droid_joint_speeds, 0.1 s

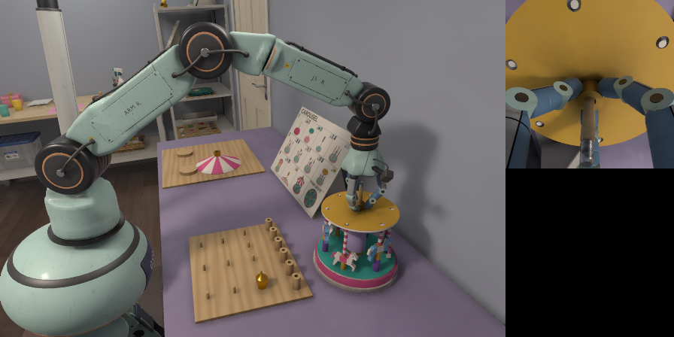R joints 13 45 66 1 62 -163, 614 -143 189, 2 -1 -100, -86 51 -2, 20, tips 0 -17 147, 15 9 147, -17 10 147. Torso joints 304. Base. Camera 198 -738 616, 22 88 -42, 96 -27 -5

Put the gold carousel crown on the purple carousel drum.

[0.00, 0.01, 0.01, 0.00, -0.02, 0.00, 0.97, 0.000, 0.000, 0.000, 0.008, 0.009, 0.001, 0.000, 0.000, 0.000, 0.000, 0.000, 0.000, 0.00]
